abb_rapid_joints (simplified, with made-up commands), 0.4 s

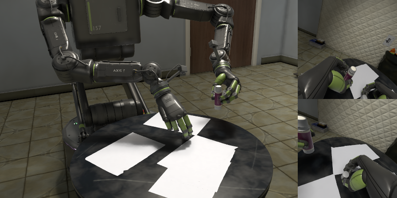R joints 54 -2 -79 68 19 -61 86, 533 147 429, 2 31 -95, 100 -5 0, 16, tips 15 33 124, 23 64 125, 5 63 125, -10 40 62, -21 40 56. L joints 53 72 -86 103 138 15 6, 528 273 525, 41 -76 -50, -89 -45 -5, 15, tips 14 -32 123, 22 -61 125, 5 -63 125, -10 -43 56, -22 -42 51. Torso joints 61. Camera 1306 -210 869, -89 28 -35, 31 95 -5
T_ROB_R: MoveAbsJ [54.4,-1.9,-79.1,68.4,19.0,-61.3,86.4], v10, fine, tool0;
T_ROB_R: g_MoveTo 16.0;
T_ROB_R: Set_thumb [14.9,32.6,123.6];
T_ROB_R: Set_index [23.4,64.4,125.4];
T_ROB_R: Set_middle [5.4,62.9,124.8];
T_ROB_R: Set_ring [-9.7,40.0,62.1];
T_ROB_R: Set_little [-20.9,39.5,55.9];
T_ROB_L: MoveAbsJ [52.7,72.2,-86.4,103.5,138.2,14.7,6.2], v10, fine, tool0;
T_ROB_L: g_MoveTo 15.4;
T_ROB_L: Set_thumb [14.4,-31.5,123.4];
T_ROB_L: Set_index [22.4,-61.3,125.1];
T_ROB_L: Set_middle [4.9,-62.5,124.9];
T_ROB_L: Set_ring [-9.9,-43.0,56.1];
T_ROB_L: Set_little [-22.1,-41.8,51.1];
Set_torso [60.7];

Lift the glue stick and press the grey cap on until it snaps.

T_ROB_R: MoveAbsJ [57.8,-1.1,-76.9,73.9,22.2,-67.5,83.2], v150, fine, tool0;
T_ROB_R: g_MoveTo 1.2;
T_ROB_R: Set_thumb [17.0,49.3,118.3];
T_ROB_R: Set_index [22.4,54.0,121.9];
T_ROB_R: Set_middle [5.6,54.1,121.4];
T_ROB_R: Set_ring [-9.6,40.4,57.9];
T_ROB_R: Set_little [-20.8,39.7,53.3];
T_ROB_L: g_MoveTo 0.5;
T_ROB_L: Set_thumb [15.4,-63.5,109.4];
T_ROB_L: Set_index [20.9,-44.5,118.5];
T_ROB_L: Set_middle [5.0,-45.9,117.5];
T_ROB_L: Set_ring [-10.0,-42.8,55.9];
T_ROB_L: Set_little [-21.7,-41.9,51.1];
